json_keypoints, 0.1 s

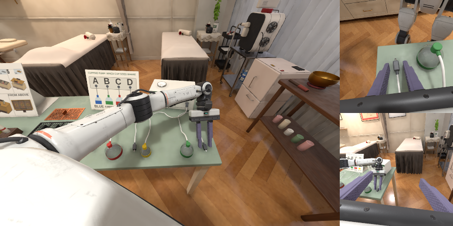R 343 -374 1155, 70 66 -28, 62 -75 -23, 128. L 465 8 798, -52 -33 -79, -53 85 0, 37. Base. Head 26 45. Camera 143 36 1284, 64 31 -70, 44 -90 0
{"right": {"points": [259.8, -453.4, 1187.7, 297.5, -318.6, 1171.5, 389.4, -429.5, 1137.6]}, "left": {"points": [527.5, 47.0, 893.0, 450.0, 32.0, 798.2, 480.1, -16.2, 798.3]}, "base": [0.0, 0.0, 0.000], "head": [0.451, 0.780]}

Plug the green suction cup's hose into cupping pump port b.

{"left": {"points": [527.4, 47.1, 893.0, 459.8, 16.5, 798.2, 470.4, -0.4, 798.2]}, "head": [0.449, 0.780]}
